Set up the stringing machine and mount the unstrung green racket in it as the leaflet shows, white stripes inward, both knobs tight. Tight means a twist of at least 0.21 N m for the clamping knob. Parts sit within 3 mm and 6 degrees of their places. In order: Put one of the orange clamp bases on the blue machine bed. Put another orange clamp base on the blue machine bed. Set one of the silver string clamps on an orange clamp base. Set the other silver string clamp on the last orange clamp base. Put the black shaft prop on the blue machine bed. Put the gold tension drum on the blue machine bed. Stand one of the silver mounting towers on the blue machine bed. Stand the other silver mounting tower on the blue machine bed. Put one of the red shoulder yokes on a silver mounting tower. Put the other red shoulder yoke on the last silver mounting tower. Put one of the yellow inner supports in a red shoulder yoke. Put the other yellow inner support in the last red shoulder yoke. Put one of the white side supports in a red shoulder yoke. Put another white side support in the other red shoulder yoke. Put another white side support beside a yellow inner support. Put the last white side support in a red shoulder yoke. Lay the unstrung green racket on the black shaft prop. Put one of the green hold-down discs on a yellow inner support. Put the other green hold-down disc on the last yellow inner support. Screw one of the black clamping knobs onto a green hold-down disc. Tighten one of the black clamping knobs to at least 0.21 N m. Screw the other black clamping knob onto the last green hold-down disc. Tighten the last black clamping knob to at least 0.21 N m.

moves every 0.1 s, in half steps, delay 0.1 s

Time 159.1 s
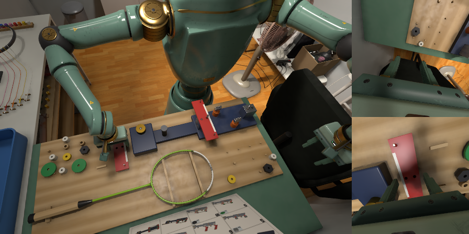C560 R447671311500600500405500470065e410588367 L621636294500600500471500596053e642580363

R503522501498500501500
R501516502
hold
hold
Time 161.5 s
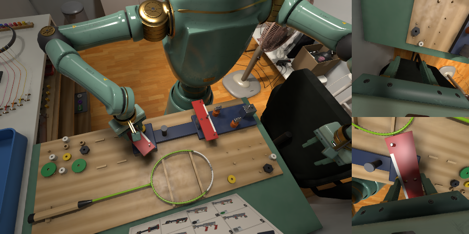C560 R472647319500600499439499421051e412587361 L621636294501600500471500596053e642580363

R622468536502422499500
R619474535500422500500
R619482538500424500500
R618486536502424499500
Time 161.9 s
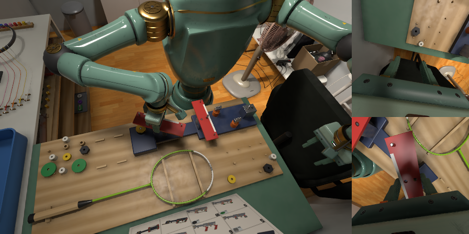C560 R496642326500600499489499401051e425587342 L621636294501600500471500596053e642580363

R618490536502422499500
R618492536502422499500
R619494538501422497500
R620496537501424497500
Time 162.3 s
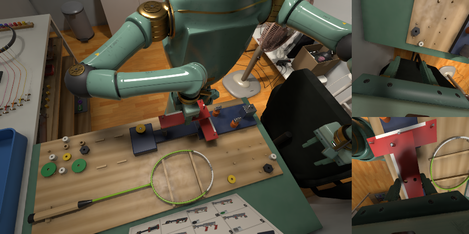C560 R520640334500600500544500410051e448587324 L621636294501600500471500596053e642580363

R620496537499424498500
R620496537500424500500
R620496537501422497500
R620496537501422497500
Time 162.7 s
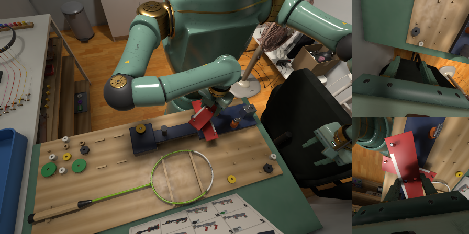C560 R544640342500600500584500446051e476584316 L621636294500600500471500596053e642580363

R621496539501424497500
R626498538499426498500
R626502538499426498500
R623510538501432497500e621498534
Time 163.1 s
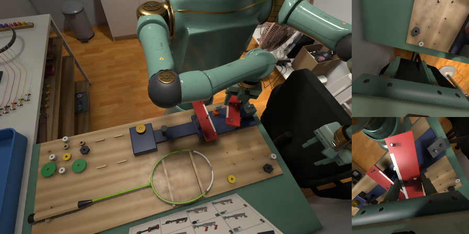C560 R569640350500600500600500498051e504580319 L621636294500600500471500596053e642580363

R617518534501442497500e611510540
R589528527501460497500
R559536519499476498500
R531528510
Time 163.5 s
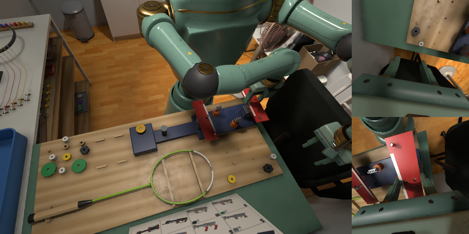C560 R588646356500600501596500528051e522583326 L621636294500600500471500596053e642580363

R515514505499496498500
hold
R503500501
hold
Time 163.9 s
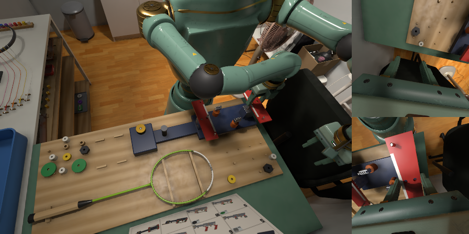C560 R590648356501600501595499530051e523584327 L621636294500600500471500596053e642580363

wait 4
R498500501
R498504501499498498500
R497508499
R497510499
